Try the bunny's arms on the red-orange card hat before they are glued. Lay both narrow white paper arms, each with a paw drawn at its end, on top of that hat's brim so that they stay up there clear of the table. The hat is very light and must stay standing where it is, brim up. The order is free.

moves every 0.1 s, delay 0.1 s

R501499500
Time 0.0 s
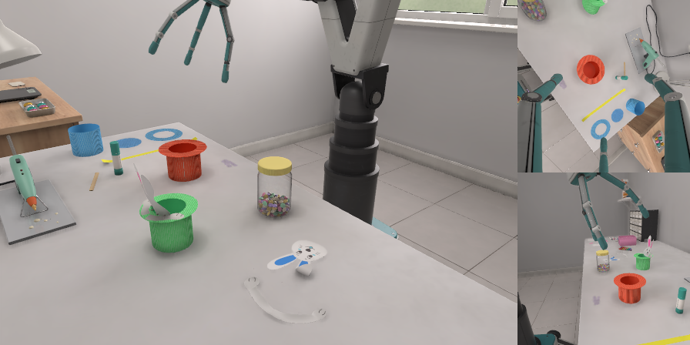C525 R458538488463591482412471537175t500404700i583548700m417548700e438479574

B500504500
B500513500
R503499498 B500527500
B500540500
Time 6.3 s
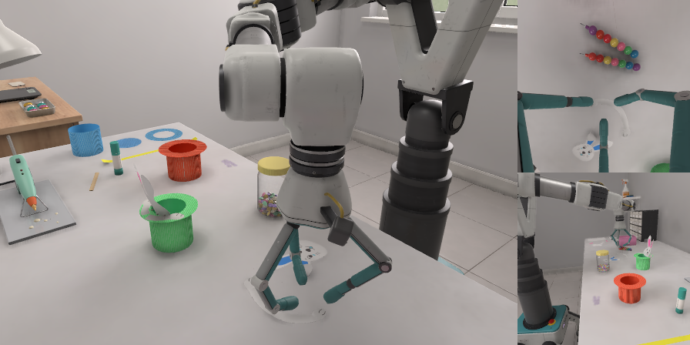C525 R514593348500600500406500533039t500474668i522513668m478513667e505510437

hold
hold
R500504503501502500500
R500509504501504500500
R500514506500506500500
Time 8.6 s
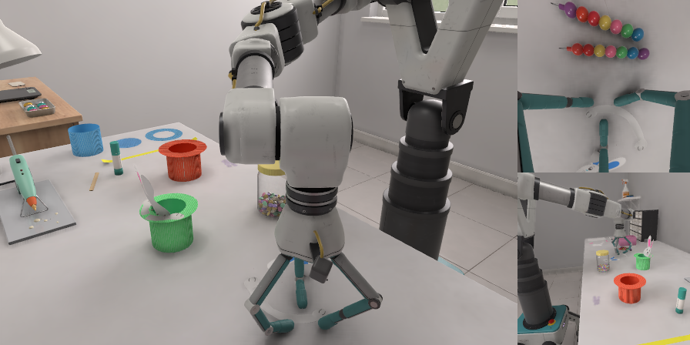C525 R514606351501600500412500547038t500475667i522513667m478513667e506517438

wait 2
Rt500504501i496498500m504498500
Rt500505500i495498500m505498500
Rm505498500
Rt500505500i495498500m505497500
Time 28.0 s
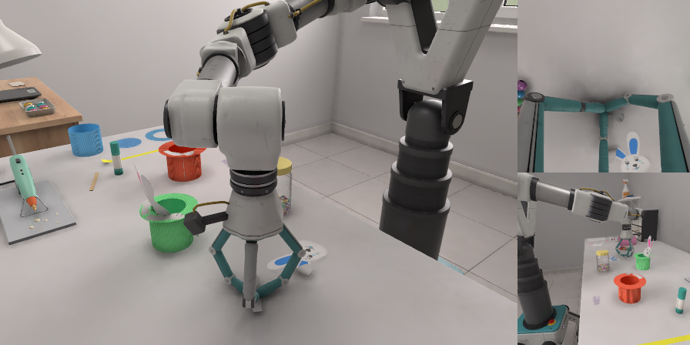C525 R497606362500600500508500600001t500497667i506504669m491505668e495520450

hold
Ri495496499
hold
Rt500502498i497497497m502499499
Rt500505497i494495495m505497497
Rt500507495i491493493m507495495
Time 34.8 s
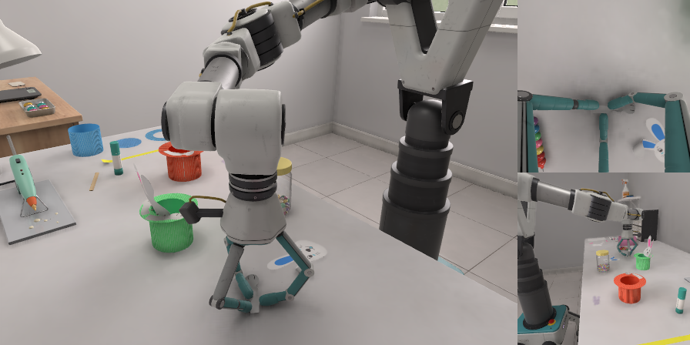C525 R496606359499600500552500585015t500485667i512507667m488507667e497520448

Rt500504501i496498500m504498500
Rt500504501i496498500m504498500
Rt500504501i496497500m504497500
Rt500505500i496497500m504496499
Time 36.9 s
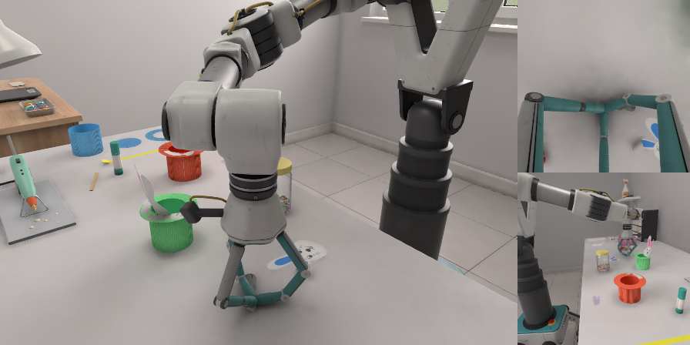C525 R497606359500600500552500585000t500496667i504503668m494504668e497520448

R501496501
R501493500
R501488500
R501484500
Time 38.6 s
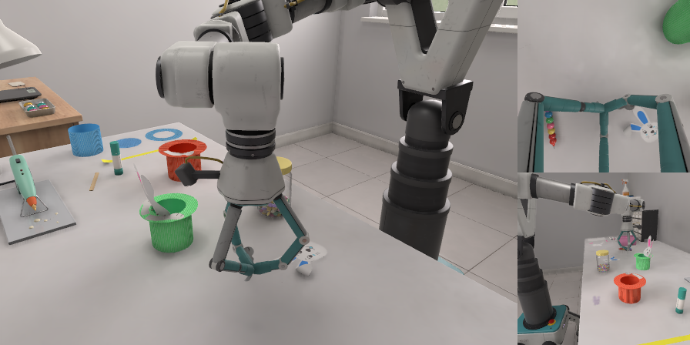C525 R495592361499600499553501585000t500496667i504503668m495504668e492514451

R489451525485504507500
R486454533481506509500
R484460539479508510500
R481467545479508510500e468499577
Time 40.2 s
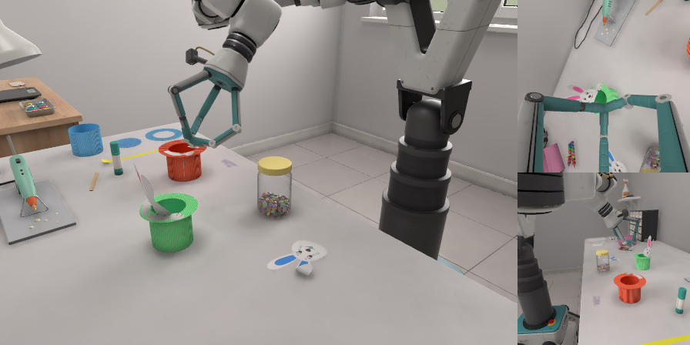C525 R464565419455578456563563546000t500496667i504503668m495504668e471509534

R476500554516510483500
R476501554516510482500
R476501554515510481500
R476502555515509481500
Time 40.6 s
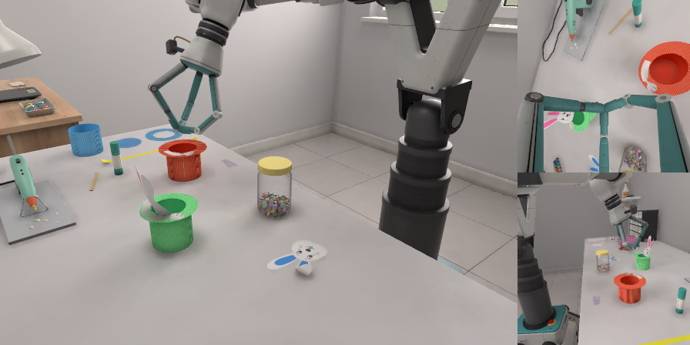C525 R456566437466591475578542547000t500496667i504503668m495504668e473504543

R476504555514509480500
R476506555512508480500
R477510553511508480500
R480518547509506483500
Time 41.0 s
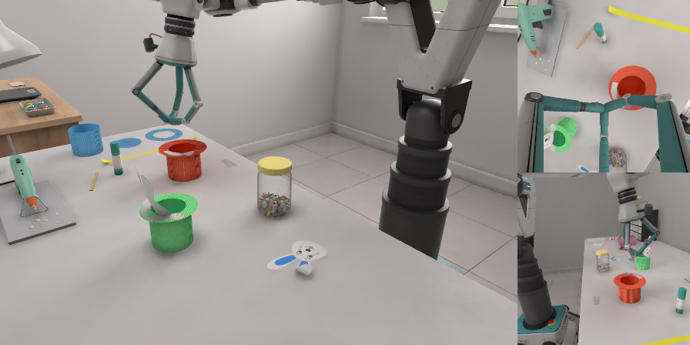C525 R449569456485599492589517543000t500496667i504502668m495504668e475502549

R484524538507504487500
R489527527504502492500
R493525517502501496500
R497519509
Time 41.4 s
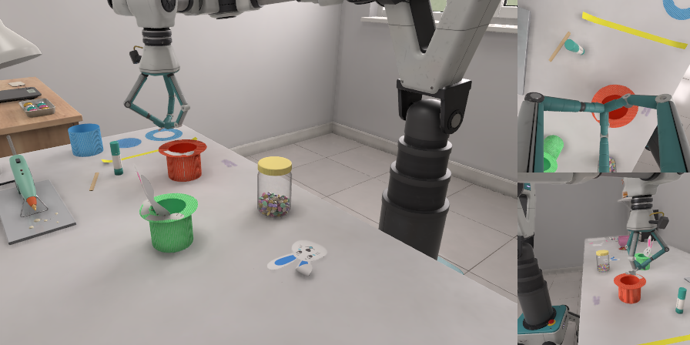C525 R445576468499600499592501540000t500496667i504502668m495504668e477503552

R499512504
hold
hold
hold
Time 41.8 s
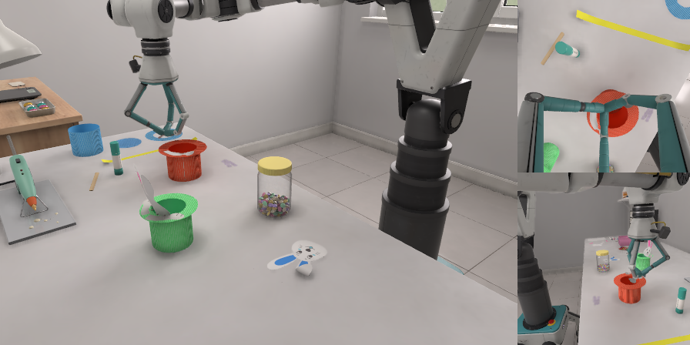C525 R444581470500600500592500540000t500496667i504502668m495504668e477505553

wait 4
R501498499
hold
hold
R501502500500502500500
R501505500500504500500
R501508500501506500500
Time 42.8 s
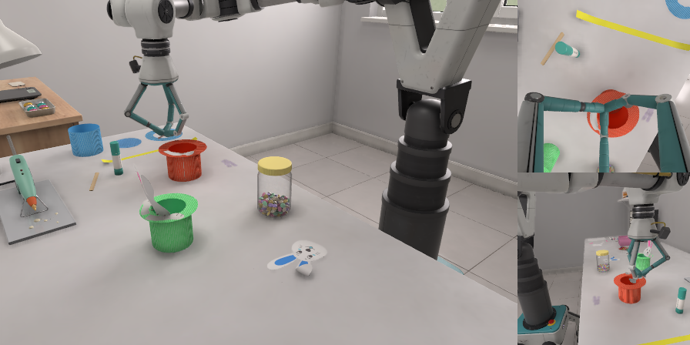C525 R444581470500600500592500539000t500496667i504502668m495504668e477505553

R500509500501506500500
R501509500
R501508500
R501506500
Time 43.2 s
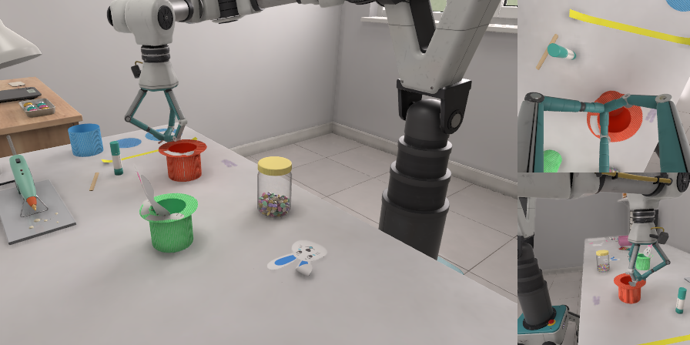C525 R444584470500600500594500534000t500496667i504502668m495504668e477506552

R501505500
hold
hold
hold
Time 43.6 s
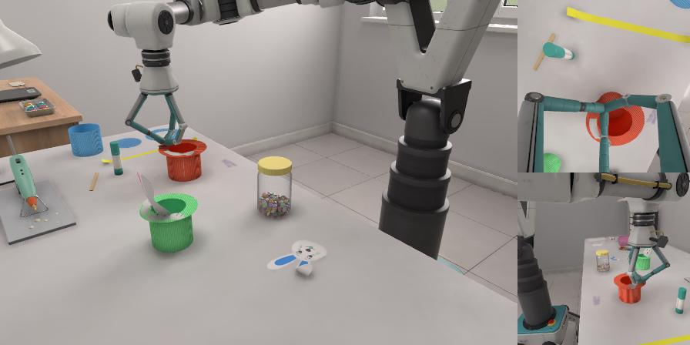C525 R444586470500600500594500533000t500496667i504502668m495504668e477507552

hold
Rt500505497i493496495m506495495
Rt500494499i503501498m497501498
Rt500483500i514508499m487507499
Rt500480500i518510500m483509500
Rt500485501
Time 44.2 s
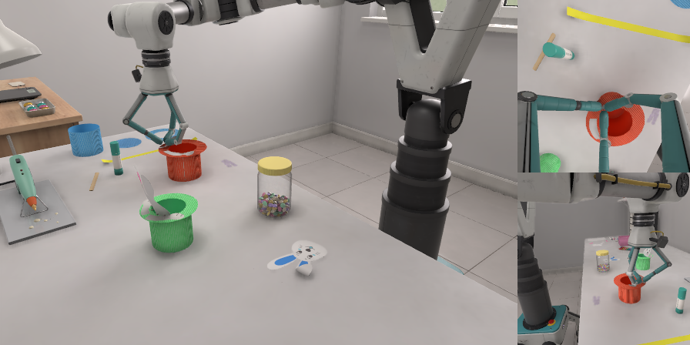C525 R444586470500600500594500533015t500485667i512506666m488507667e477507552

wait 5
R501498499
hold
R501496499
R501494500
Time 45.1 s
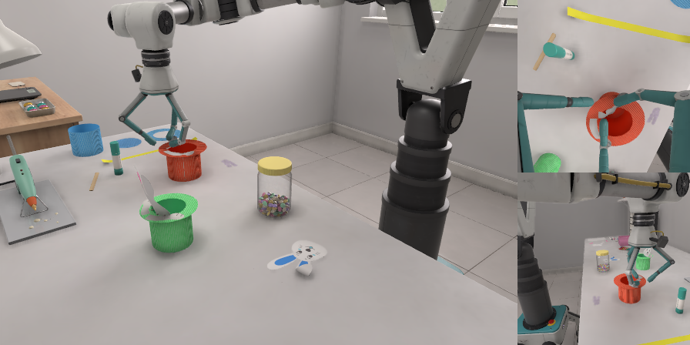C525 R444586470500600500594500533038t500474667i522512667m478513668e477507552

R502489500
R502482500e499491502
R502476500499500502500
R501472500498500505500
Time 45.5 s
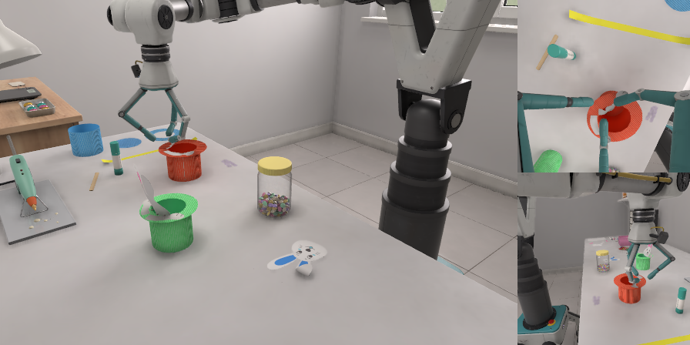C525 R444583470500600500594500533038t500474667i522512667m478513668e477506552

R501471500496500510500
R501473500495500515500
R501475499494500518500
R502476499493500520500
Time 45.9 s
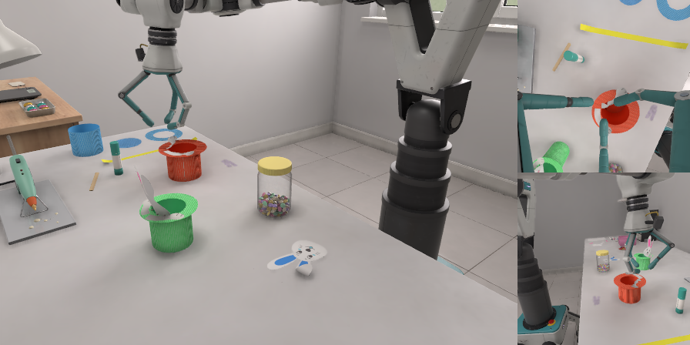C525 R443574470489599496594512533038t500474667i522512667m478513668e479502556

R502476499492500521500
R502475499492500522500
R501475500492500522500
R501476499492500521500
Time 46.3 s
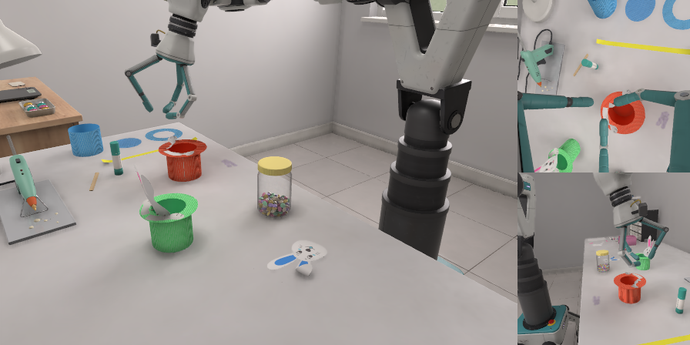C525 R442567469466593488588536531038t500474667i522512667m478513668e483499564

R502479499493500519500
R502481499494500517500
R502482499495500514500
R501483499496500510500
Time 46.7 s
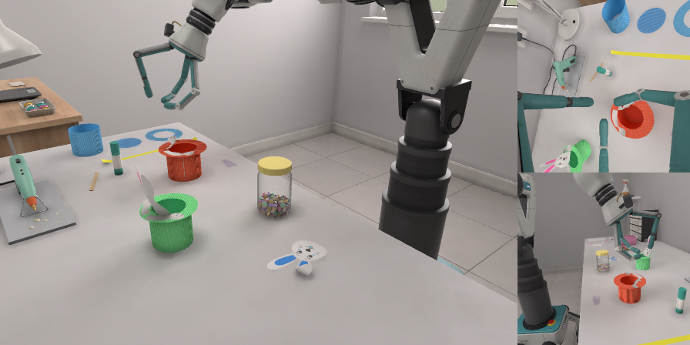C525 R440560469448583481579555527038t500474667i522512667m478513668e487498570

R501486500498500507500
R501490500
hold
hold
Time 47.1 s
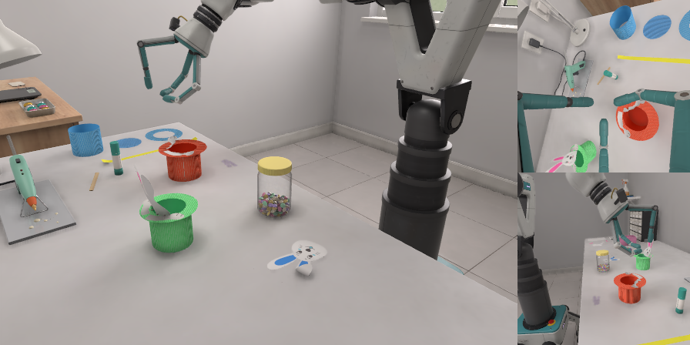C525 R440556469442579479574562526038t500474667i522512667m478513668e488497572

hold
hold
hold
hold
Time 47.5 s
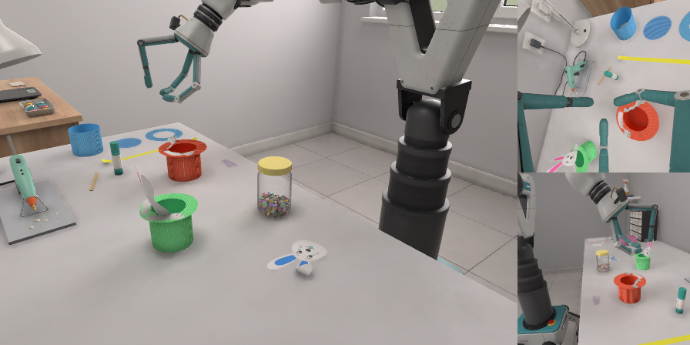C525 R440556469442579479574562526038t500474667i522512667m478513668e489497572

hold
hold
hold
hold
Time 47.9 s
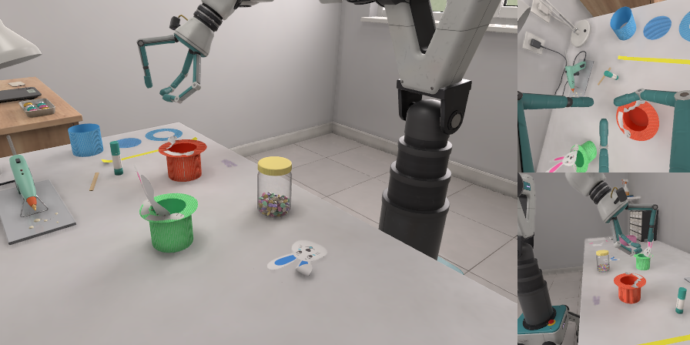C525 R440556469442579479574562526038t500474667i522512667m478513668e488497572

done
